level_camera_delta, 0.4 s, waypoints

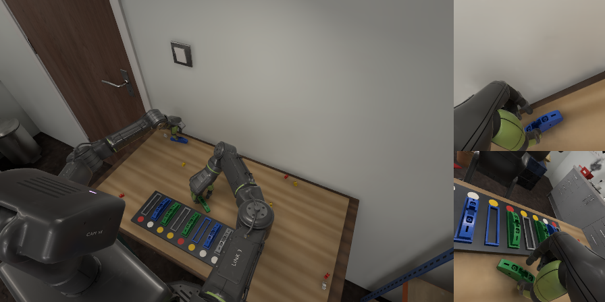R -103 829 498, -5 100 -2, -84 -5 -53, 16, tips 15 25 124, 15 68 126, 7 44 74, -10 40 66, -21 39 59. L -246 827 855, 1 100 5, -28 5 -96, 15, tips 15 -26 124, 15 -68 126, 7 -43 74, -10 -40 66, -21 -39 60. Base. Camera 883, -1 74 67, 100 1 0

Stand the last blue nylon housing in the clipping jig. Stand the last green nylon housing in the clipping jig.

R498520498499501500492t500505500i500494500m500500500r500500500l500500500 L498522500500500500492t499495500i500506500m500500500r500500499l500500498 B500499500
